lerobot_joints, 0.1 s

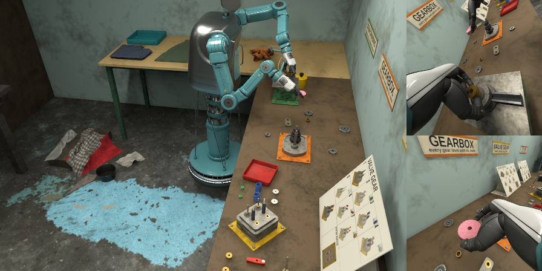R joints 18 13 0 132 -7 -91 80, 517 -302 195, 63 31 -71, 43 -90 -1, 34, tips 16 13 125, 14 79 125, 6 45 62. L joints 107 25 -112 113 61 -43 52, 451 -3 153, 0 1 -100, -63 78 0, 20, tips 17 -22 107, 17 -72 108, 6 -43 74. Torso joints 308. Base. Camera 458 -1973 1086, -23 78 -58, 97 24 -5
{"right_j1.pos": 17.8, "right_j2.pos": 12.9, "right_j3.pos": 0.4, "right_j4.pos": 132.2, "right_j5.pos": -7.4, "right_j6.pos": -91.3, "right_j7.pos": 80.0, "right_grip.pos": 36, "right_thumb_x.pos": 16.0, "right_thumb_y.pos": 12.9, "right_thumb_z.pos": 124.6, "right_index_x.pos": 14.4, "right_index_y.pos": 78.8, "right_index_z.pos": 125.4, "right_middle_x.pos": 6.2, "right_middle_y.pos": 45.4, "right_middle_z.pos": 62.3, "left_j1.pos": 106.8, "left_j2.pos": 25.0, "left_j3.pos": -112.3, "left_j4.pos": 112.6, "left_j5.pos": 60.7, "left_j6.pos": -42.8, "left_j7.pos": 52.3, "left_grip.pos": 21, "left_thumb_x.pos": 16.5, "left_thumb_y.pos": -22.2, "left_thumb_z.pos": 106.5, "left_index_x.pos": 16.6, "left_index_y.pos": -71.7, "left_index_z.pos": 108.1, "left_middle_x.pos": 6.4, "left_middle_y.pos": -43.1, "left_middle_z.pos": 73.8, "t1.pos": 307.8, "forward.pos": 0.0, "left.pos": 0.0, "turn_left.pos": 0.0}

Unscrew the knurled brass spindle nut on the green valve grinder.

{"right_j1.pos": 17.9, "right_j2.pos": 12.9, "right_j3.pos": 0.3, "right_j4.pos": 132.3, "right_j5.pos": -7.4, "right_j6.pos": -91.5, "right_j7.pos": 80.0, "right_grip.pos": 20, "right_thumb_x.pos": 16.8, "right_thumb_y.pos": 31.8, "right_thumb_z.pos": 121.7, "right_index_x.pos": 16.5, "right_index_y.pos": 59.2, "right_index_z.pos": 121.5, "right_middle_x.pos": 6.2, "right_middle_y.pos": 45.0, "right_middle_z.pos": 62.6, "left_j1.pos": 109.7, "left_j2.pos": 24.9, "left_j3.pos": -116.4, "left_j4.pos": 106.6, "left_j5.pos": 83.4, "left_j6.pos": -30.6, "left_j7.pos": 18.5, "left_grip.pos": 22, "left_thumb_x.pos": 16.5, "left_thumb_y.pos": -22.3, "left_thumb_z.pos": 106.5, "left_index_x.pos": 16.6, "left_index_y.pos": -71.9, "left_index_z.pos": 108.2, "left_middle_x.pos": 6.4, "left_middle_y.pos": -43.1, "left_middle_z.pos": 73.9, "t1.pos": 307.5, "forward.pos": 0.0, "left.pos": 0.0, "turn_left.pos": 0.0}
